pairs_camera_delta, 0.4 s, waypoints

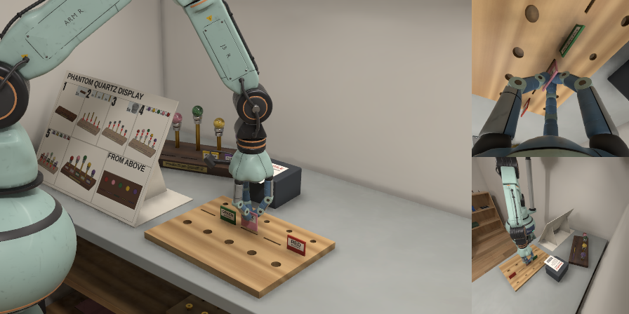R 32 121 1342, -1 92 38, 67 -28 69, 0, tips 0 -9 146, 7 5 145, -5 5 146. Base. Camera 683, 1 -92 -38

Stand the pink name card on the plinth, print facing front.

position x=-2 y=-69 z=-3 rotation rx=+0.1 ry=+0.4 rz=+0.3 grip=+39 thumb thumb_x=+0 thumb_y=+32 thumb_z=-24 index index_x=-33 index_y=-20 index_z=-33 middle middle_x=+31 middle_y=-21 middle_z=-34 | base forward=-1 left=+0 turn_left=+0.0
